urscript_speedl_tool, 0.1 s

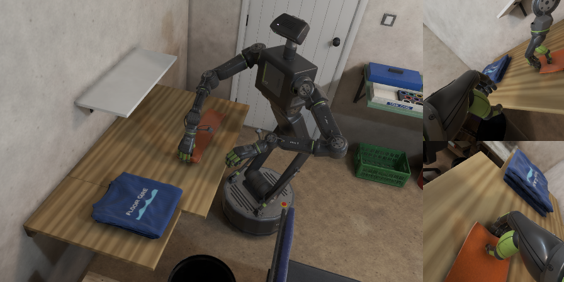R -27 1309 1381, 5 99 13, -33 14 -93, 28, tips 15 25 124, 21 67 125, 4 67 125, -12 69 121, -28 69 109. L 185 1189 1232, -42 90 -11, 87 44 23, 36, tips 15 -21 124, 21 -72 125, 4 -72 125, -12 -73 122, -28 -75 109. Base. Camera 1327, 5 65 76, 100 -7 0

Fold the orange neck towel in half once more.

speedl(in_tool([0.000, -0.014, 0.000, -0.02, 0.00, 0.00]), a=5) # right
rq_move(200) # right
set_thumb([-0.001, 0.015, 0.001]) # right
set_index([0.000, -0.018, 0.000]) # right
set_middle([0.000, -0.019, 0.000]) # right
set_ring([0.000, -0.015, 0.000]) # right
set_little([0.000, -0.019, 0.000]) # right
speedl(in_tool([0.000, 0.000, 0.000, 0.00, 0.00, 0.00]), a=5) # left
rq_move(160) # left
set_thumb([0.000, 0.000, 0.000]) # left
set_index([0.000, 0.000, 0.000]) # left
set_middle([0.000, 0.000, 0.000]) # left
set_ring([0.000, 0.000, 0.000]) # left
set_little([0.000, 0.000, 0.000]) # left
set_base([0.000, 0.000, 0.00])
